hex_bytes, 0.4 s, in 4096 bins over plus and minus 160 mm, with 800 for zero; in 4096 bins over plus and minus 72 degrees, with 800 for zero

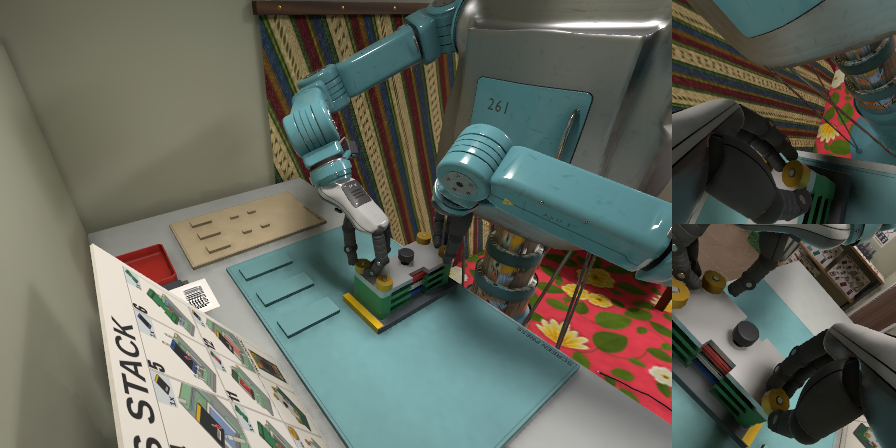R 45 347 457, 0 100 0, 67 0 -74, 16, tips 7 32 123, 25 61 125, 6 65 125. L 187 348 492, -1 100 0, -10 0 -99, 30, tips 16 -24 124, 24 -69 125, 6 -69 125. Base. Camera 443, 0 52 86, 100 0 0

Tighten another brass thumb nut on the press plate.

7F68168067F57FE9BAFE48267C082780C82F810802821809800800800800800800AF3800800800800800800800800800800800800
